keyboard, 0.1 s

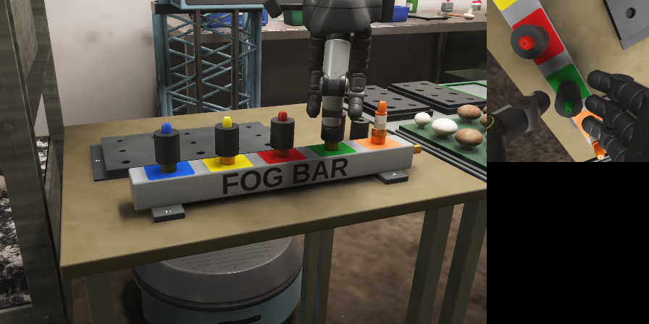R 128 183 626, 0 100 -1, 23 1 97, 40, tips 0 -33 176, 30 30 178, 0 30 178, -30 29 178. Camera 293, 0 39 92, 100 0 0

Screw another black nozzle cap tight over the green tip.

> a1 q10 x1
